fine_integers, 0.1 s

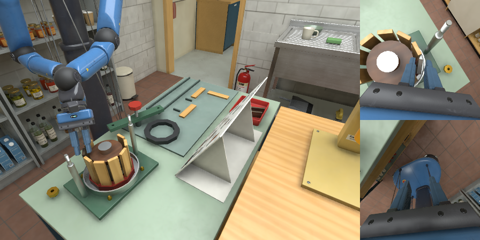R 283 -142 855, 0 0 -100, -24 -97 0, 42. L 612 -188 954, 54 -16 -83, -29 -96 0, 22. Base. Camera 1174 -204 1420, -66 45 -60, 57 82 -1
28253,-14204,85508,31170,-3859,-41,4177,61177,-18776,95407,28903,-4347,8933,2231,0,0,0

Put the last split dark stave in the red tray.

28259,-14207,85506,31173,-3859,-44,4177,61192,-18728,95293,28858,-4298,8964,831,1,11,2
